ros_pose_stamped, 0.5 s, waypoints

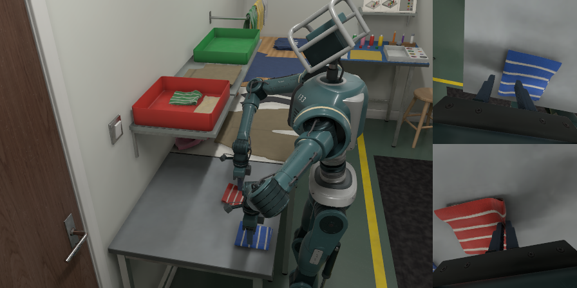R 358 -67 18, 0 1 -100, 2 -100 -1, 6. L 252 275 60, 0 1 -100, 1 -100 -1, 43. Base. Camera 87 1351 1095, 22 -83 -51, -97 -24 -3
right_pose: {position: {x: 0.3581, y: -0.0671, z: 0.0179}, orientation: {x: -1.000, y: -0.009, z: -0.001, w: 0.005}}
right_gripper: {position: 0.0065}
left_pose: {position: {x: 0.2520, y: 0.2748, z: 0.0601}, orientation: {x: -1.000, y: -0.004, z: 0.000, w: 0.005}}
left_gripper: {position: 0.0432}
base: {forward: 0.0000, left: 0.0000, turn_left: 0.000}

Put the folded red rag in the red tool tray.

right_pose: {position: {x: 0.3570, y: -0.0616, z: 0.0160}, orientation: {x: -1.000, y: -0.009, z: 0.002, w: 0.005}}
right_gripper: {position: 0.0059}
left_pose: {position: {x: 0.2524, y: 0.2749, z: 0.0598}, orientation: {x: -1.000, y: -0.004, z: 0.000, w: 0.005}}
base: {forward: 0.0000, left: -0.0001, turn_left: 0.000}
